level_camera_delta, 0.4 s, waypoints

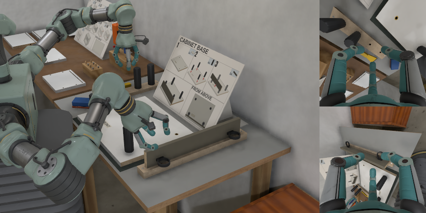R -26 667 1075, 52 81 28, -84 54 2, 46, tips 0 -31 147, 27 15 147, -26 16 147. L -159 701 1729, -1 100 0, 20 0 -98, 46, tips 0 31 147, 27 -16 147, -27 -15 147. Base. Camera 858, -1 47 88, 100 3 0

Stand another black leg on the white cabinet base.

R539486428485454460499i500499500m500500500 L535512561500454499500t500500500i499500500m500500500 B500500500
